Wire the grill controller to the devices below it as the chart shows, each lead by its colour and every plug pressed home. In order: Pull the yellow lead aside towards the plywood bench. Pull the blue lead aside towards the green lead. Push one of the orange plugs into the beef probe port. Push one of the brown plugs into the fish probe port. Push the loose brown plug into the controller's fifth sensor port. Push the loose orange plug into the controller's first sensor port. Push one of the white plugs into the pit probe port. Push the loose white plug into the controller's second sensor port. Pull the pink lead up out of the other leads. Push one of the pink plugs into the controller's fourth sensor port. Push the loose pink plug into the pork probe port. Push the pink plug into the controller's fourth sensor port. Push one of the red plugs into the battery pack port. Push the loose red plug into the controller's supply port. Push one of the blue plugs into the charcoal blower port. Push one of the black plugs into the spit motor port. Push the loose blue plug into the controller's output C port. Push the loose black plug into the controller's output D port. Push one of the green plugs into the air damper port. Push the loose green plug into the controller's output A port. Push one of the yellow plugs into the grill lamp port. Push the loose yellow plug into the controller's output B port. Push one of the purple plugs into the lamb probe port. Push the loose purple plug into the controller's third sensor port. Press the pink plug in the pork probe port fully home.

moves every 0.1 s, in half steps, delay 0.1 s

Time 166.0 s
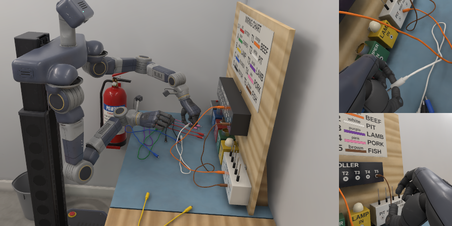C524 R513648551593536500526432432011t518529606i518565608m506544574r490540566l479539560e421686511 L534671591499600501429499571000t518463605i519443607m507455562r490457556l478458551e470621675

L499452403500528502500
L497456403500528500500
L495464405500528500500
L494472413502528500500t502485492i503516491e535488425
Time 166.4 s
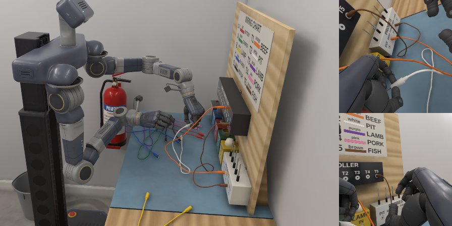C524 R513648551593536500526432432011t518529606i518565608m506544574r490540566l479539560e420686511 L534660568498600502449498586000t517463605i519443607m507455562r490457556l478458551e483616656

L493480427502526500500e526486436
L491486443500520500500
L490492459500512500500
L490494473500506498500
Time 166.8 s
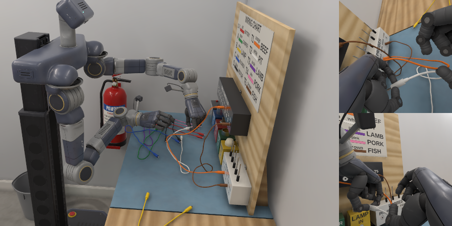C524 R513648551593536500526432432011t518529606i518565608m506544574r490540566l479539560e421686511 L532657555498600503462496592000t516463605i519444608m507455562r490457556l478458551e487614646

L493498487
hold
hold
hold
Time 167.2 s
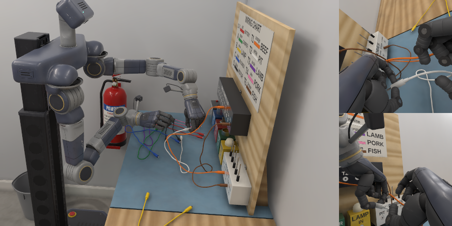C524 R513648551593536500526432432011t518529606i518565608m506544574r490540566l479539560e421686511 L531657553499600504463496593000t516463605i519444608m507455562r490457556l478458551e488614643

hold
hold
L500498502
hold
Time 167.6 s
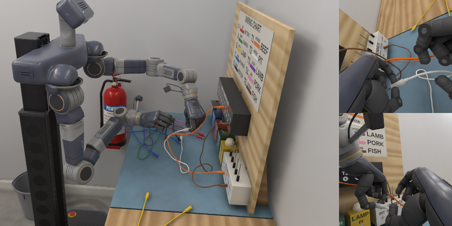C524 R513648551593536500526432432011t518529606i518565608m506544574r490540566l479539560e421686511 L532657553499600504463496593000t516463605i519444608m507455562r490457556l478458551e487614643

L498498502
hold
hold
R508506499502500498500
R518514500505500494500
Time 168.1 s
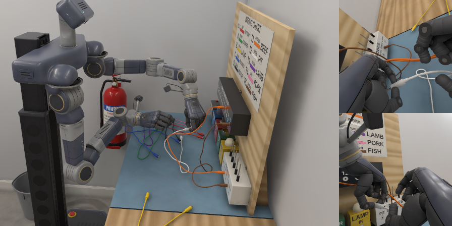C524 R513648551593536500526432432011t518529606i518565608m506544574r490540566l479539560e421686511 L532657553499600503463496593000t516463605i519444608m507455562r490457556l478458551e487614644

R528518499509502491500
R536520499511502489500
R538520500509502491500
R536518497507502495500
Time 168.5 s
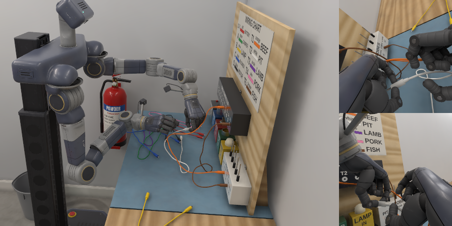C524 R519652551595531501522435428011t518529606i518565608m506544574r490540566l479539560e424685510 L532657553499600504463496593000t516463605i519444608m507455562r490457556l478458551e487614644

R526514496
R516510496
R506504497
R500502498
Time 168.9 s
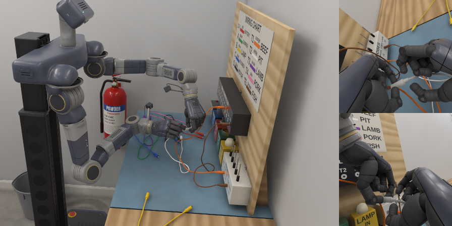C524 R526655550596528501520436426011t518529606i518565608m506544574r490540566l479539560e429684509 L532657553499600504463496593000t516463605i519444608m507455562r490457556l478458551e487614644

hold
Rt500505500i500495500
hold
Ri501495500
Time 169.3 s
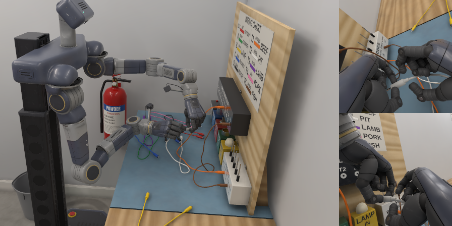C524 R526656550596529501520436426007t518531606i518563608m506544574r490540566l479539560e429684509 L532657553499600504463496593000t516463605i519444608m507455562r490457556l478458551e487614644

Ri501495500
Rt500501500i501495500
Rt500502500i500495500
Rt500503500i500495500
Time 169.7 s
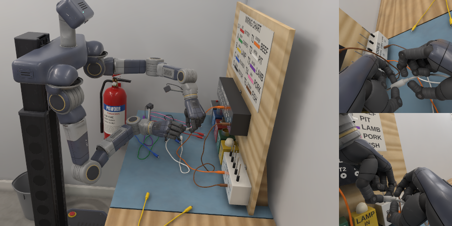C524 R526656550596529501520436426002t518534606i519558608m506544574r490540566l479539560e429684509 L532657553499600504463496593000t516463605i519444608m507455562r490457556l478458551e487614644

Rt500503500i501495500
Rt500503500i501497499
Rt500503498i500496497
Rt501510494i502489493m500500497r500501498l500500498
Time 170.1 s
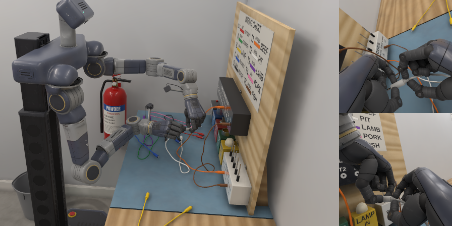C524 R526656550596529501520436426000t518536607i519554609m506544574r490540566l479539560e429684509 L532657553499600504463496593000t516463605i519444608m507455562r490457556l478458551e487614644

Rt502516490i504483489r500500497
Rt502518489i504482487m500500497r500500497l501500497 Lt502492496i501509495
Rm500500497r500500497 Lt500500499i500501500
Rm500500497r500500497l501501497 Lt500501500i500499500
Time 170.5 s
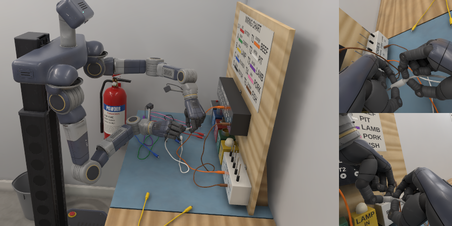C524 R526656550596529501520436426000t518537606i519553608m506544571r490540563l479539557e429684509 L532657553499600504463496593000t516464606i519444608m507455562r490457556l478458551e487614644

Rm500500497r500500497 Lt500502501i500497500
Rm500500497r500500497l500500498 Lt500503501i500496499
Rm500500497r500501497l500500498 Lt500506501i499493499m500501503r500501502l500501501
Lt501507501i499495500m500502507r500504504l501502505
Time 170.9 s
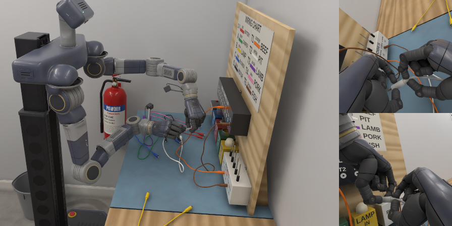C524 R526656550596529501520436426000t518537606i519553609m507544568r490540560l479540554e429684509 L532657553499600503463497593004t516467607i519440608m507455562r490457556l478458551e487614644

R498498500m500500497r500501498l500501498 Lt502503499i499497500m500502507r500501505l500501504
Lt501500499m500501507r500501503l501502504
Lt501498499m500500505r500499504l501501504
Rm500500497r500501499l500501499 L498490502l501501504
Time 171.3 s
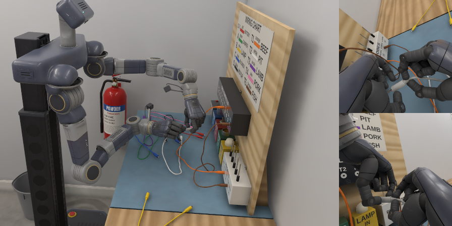C524 R526656550596529501520436426000t517537606i519553609m507545565r490541557l478541552e429684509 L532657553499600503463496593011t517472606i518435608m507457570r490459561l478460555e487614644

L498472502r500499503
R498504496 L499454508m500500501r500500502
R501512488500502500500r499501499 L498440518l500500501e497468508
R504522476502506500500 L499440534r500501501
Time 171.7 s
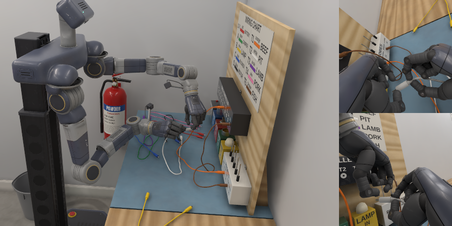C524 R526656550596529501520436426000t517537606i519553609m507545563r490542556l478542551e428684509 L532651554499600503463497593010t517470606i518435608m507457574r490459565l479461559e487612644

R509534467504510500500e490500495 L497450550r500501501
R514548457506512503500e497500494 L499466554
R521558450506516503500 L500478548
R531564447508522503500 L499488532
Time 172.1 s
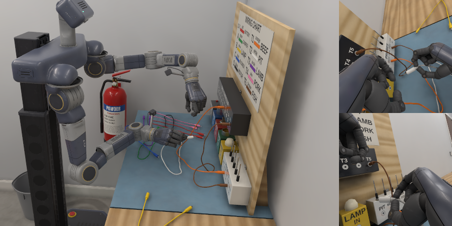C524 R529664542595529495515438423000t517537606i519553609m507545563r489542556l478542551e426684509 L532641563499600503463497593009t518470606i518435608m507457574r490460566l479461560e485607650

R541566448510526503500 L499496514
R550562456512526505500
R559552469513528507500
R560536483512528505500
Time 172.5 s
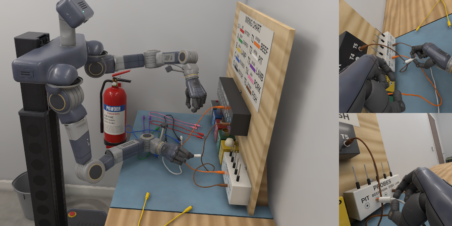C524 R540680530592533479500445416000t517537606i519553609m507545563r489542556l478542551e440680510 L532639568499600503463496593009t518470606i518435608m507457574r490460566l479461560e484607653

R557520493508522505500
R549510496506514503500e564466528
R538504498504506502500e545472518
R524500498 L496498500
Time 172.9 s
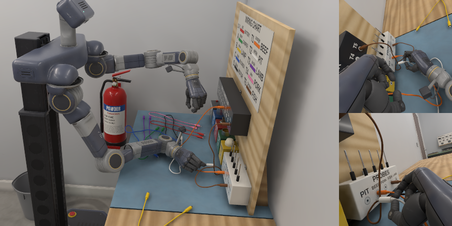C524 R551684528587536468489450414000t517537606i519553609m507545563r489542556l478542551e452674516 L532639568499600504463496593009t518470606i518435608m507457574r490460566l479461560e484607653

hold
hold
hold
hold
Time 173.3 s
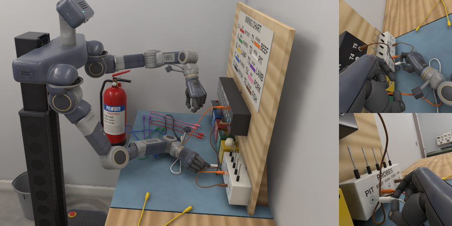C524 R554684528587537468489450414000t517537606i519553609m507545563r489542556l478542551e454672517 L532639568499600504463496593009t518470606i518435608m507457574r490460566l479461560e484607653

R501496510
R502492520
R502488524
R502490520
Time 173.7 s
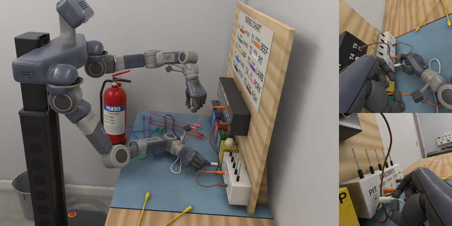C524 R554684531587537468489450414000t517537606i519553609m507545563r489542556l478542551e456672518 L532639568499600504463496593009t518470606i518435608m507457574r490460566l479461560e484607653

R500496504
R496504484
R494508473
R496508476
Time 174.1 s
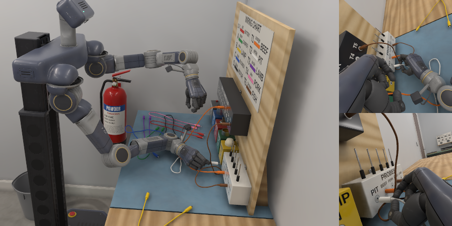C524 R555684530587537467489450414000t517537606i519553609m507545563r489542556l478542551e456671519 L532639568499600503463496593009t518470606i518435608m507457574r490460566l479461560e484607653

R497504486
hold
hold
R498498500
hold
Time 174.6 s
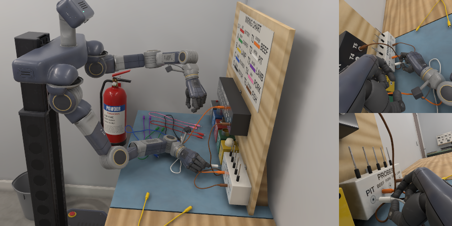C524 R554685528587537468489450414000t517537606i519553609m507545563r489542556l478542551e454673517 L532639568499600503463496593009t518470606i518435608m507457574r490460566l479461560e484607653

R502498498
R506496497
R508498497
R508498497
R506498499
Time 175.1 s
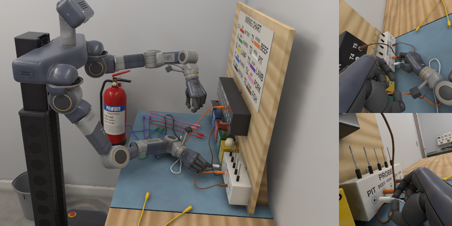C524 R556685527587537468489450414000t517537606i519553609m507545563r489542556l478542551e456672518 L532639568499600503463496593009t518470606i518435608m507457574r490460566l479461560e484607653

R502500498
R502500498
R502498498
R504498498
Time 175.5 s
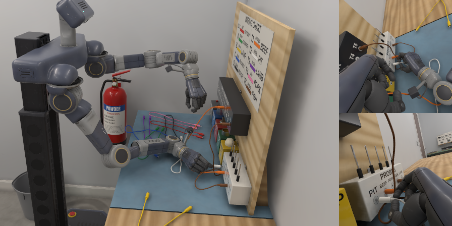C524 R557685527587537468489450414000t517537606i519553609m507545563r489542556l478542551e456671518 L532639568499600503463496593009t518470606i518435608m507457574r490460566l479461560e484607653

R506498499
R508498499
R510500499
hold
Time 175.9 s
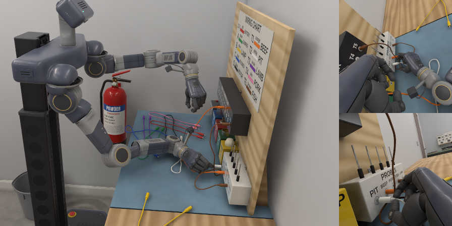C524 R558684527587537468489450414000t517537606i519553609m507545563r489542556l478542551e457671519 L532639568499600503463496593009t518470606i518435608m507457574r490460566l479461560e484607653

hold
hold
R508498499
R514498499
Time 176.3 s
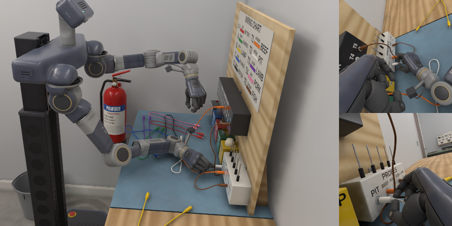C524 R559685527587537467489450414000t517537606i519553608m507545563r489542556l478542551e457670519 L532639568499600503463496593009t518470606i518435608m507457574r490460566l479461560e484607653

R518498500
R522500500
R526500500
R522500500
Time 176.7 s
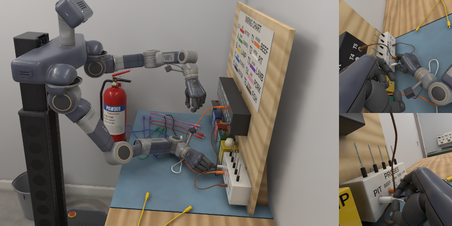C524 R560685527587537467489450414000t516537605i519554608m507545562r489542556l478542551e459669520 L532639568499600503463497593009t518470606i518435608m507457574r490460566l479461560e484607653

R522498500
hold
hold
R510498499t504516492i504484490m500500501r500500501e509494495 L502512522500494502500
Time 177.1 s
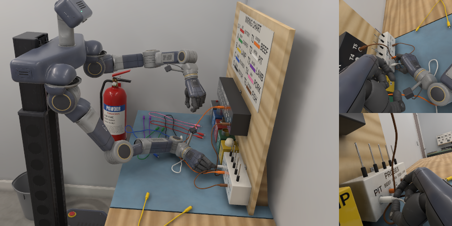C524 R560685527587537467489450414000t516537605i519554608m507545562r489542556l478542551e459669521 L532639568499600503463497593009t518470606i518435608m507457574r490460566l479461560e484607653

R500496498t502507497i501494495m500499505r500500503l501499503 L500526546500486500500
R498496498t501496500i499506499m500500508r501498508l501498507 L495538572498476500500e468516565
Rt502492502i499511500m500499510r500499505l501498505 L488544587498470500500e455516578
Rt501490503i498511501m499500508l500499503 L485548597500464500500
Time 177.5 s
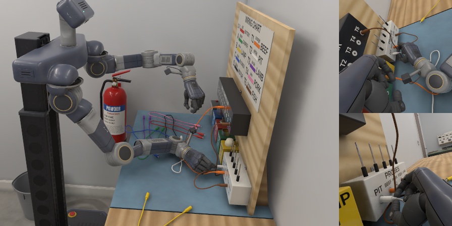C524 R561685527587537468490450414000t517536605i519557606m507544567r490541561l479540556e459669519 L532646580498600503451497587009t518470606i518435608m507457574r490460566l479461560e480609662

R496494500t500494501i499506501m499500507r500500502l500500502 L485554601500458500500
R487488505t500499500l500500502 L489558601500454500500e433524572
R479484510498500500500m500501505r500500502 L491562600500452500500e436520558
R472478519486502501500i500499500m500501503r500500502l500500501 L491562592500450498500e439520549
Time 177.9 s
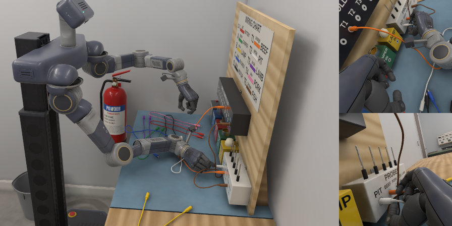C524 R559683528587537468489450414010t518529607i517565608m506543575r490541564l478539559e459670519 L530658602498600501426498567009t518470606i518435608m507457574r490460566l479461560e467614679

R465472529472504501500m500500499 L490560581500448498500e444522541
R452460544461500504500r500499501 L490556569498446498500e457522526
R439448555459494506500 L493550558500446498500
R426440557467486507500m500500499 L494542540500452498500
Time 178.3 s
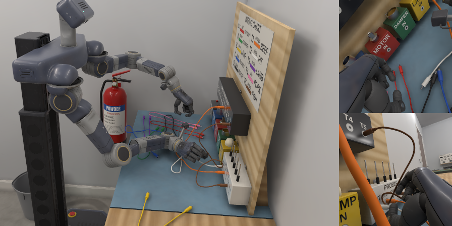C524 R548674538586530459492429430010t518529607i518564608m506544575r490540566l478539559e456672519 L528672621499600500404499528009t518470606i518435608m507457574r490460566l479461560e453620689

R419436553479480508500t500499500i500501500e463524466 L496536526500458500500
R412432544491474509500e453526462 L497532514502470500500
R408432534501468506500e441528462 L497526506502482500500
R410434522510466503500e431530465 L498514502
